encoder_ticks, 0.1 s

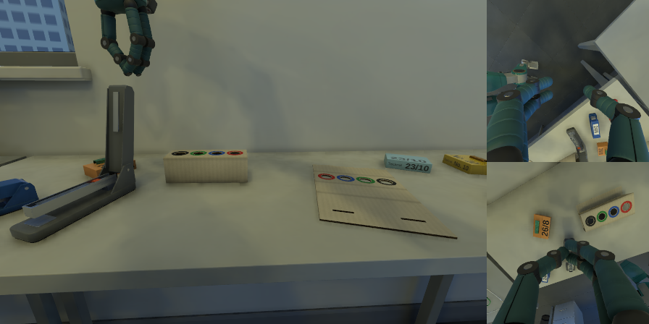R joints 131 45 -84 55 -75 98 2, 640 -126 217, -1 0 -100, -79 -61 1, 0, tips 0 -7 146, 12 4 147, -12 4 147. L joints 144 103 -106 121 -73 87 54, 422 339 173, 1 1 -100, 98 17 1, 47, tips 0 33 145, 12 -31 147, -12 -31 146. Torso joints 358. Base. Head -34 18. Camera 169 -53 173, 78 -54 -31, -57 -82 0
3540,2557,1098,2678,1197,3165,2071,0,0,-7,146,12,4,147,-12,4,147,3689,3218,838,3426,1220,3036,2665,47,0,33,145,12,-31,147,-12,-31,146,358,0,0,2048,1656,2253

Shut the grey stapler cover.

3510,2564,1080,2687,1188,3126,2059,0,0,2,142,12,-3,144,-12,-3,144,3691,3219,840,3426,1221,3038,2665,48,0,33,145,12,-31,147,-12,-32,146,357,0,0,2048,1656,2253
